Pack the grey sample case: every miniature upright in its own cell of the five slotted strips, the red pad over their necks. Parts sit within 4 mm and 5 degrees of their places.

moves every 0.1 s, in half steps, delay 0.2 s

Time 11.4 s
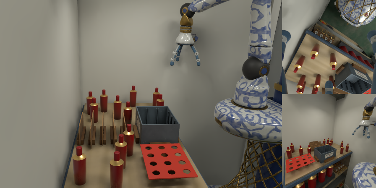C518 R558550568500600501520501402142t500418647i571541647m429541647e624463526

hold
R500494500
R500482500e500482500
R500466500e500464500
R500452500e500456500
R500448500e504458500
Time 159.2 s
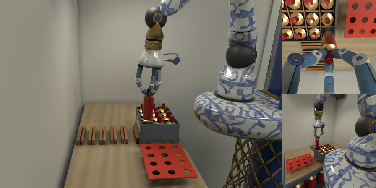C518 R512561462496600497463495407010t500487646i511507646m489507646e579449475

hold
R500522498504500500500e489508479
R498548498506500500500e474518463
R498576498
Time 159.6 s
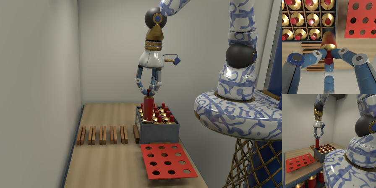C518 R512561462496600497463496407010t500487646i511507646m489507646e579449475

R500592500
R500586502
R500570502
R502550502i485489491m514490491
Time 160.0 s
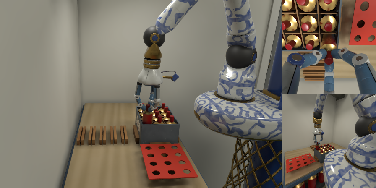C518 R512578462497600500463499407010t500487646i511507646m489507646e570454467

R500530500
R500514500
hold
hold
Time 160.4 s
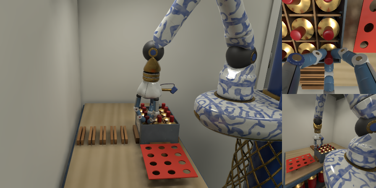C518 R511588462496600500463498407010t500487646i511506646m489506646e562459464

hold
Rt500507497i492495496m507495496
R500500498t500500501i499500500m501500500
Rt500499500i501500500m499500500
Rt500499500i501501500m499501500
Rt500498499i502501500m498501500
R500498500t500498499i502501499
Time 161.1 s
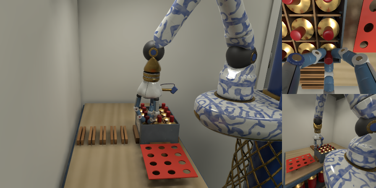C518 R512588462496600500463498407013t500485647i512507647m487507646e562459464

R500492500t500493500i507504500m494503500
R500484500t500494500i506503500m495503500
R504462492500496500500t500497500
R509446477500492498500
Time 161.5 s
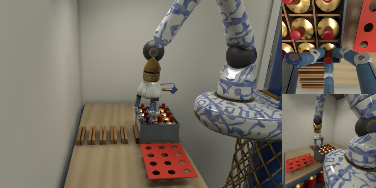C518 R512587462496600500463498407019t500481646i515508646m485508646e563459464

R521460449502480498500
R532484424502468498500e529496476
R537498410502460496500
R539500408500460496500
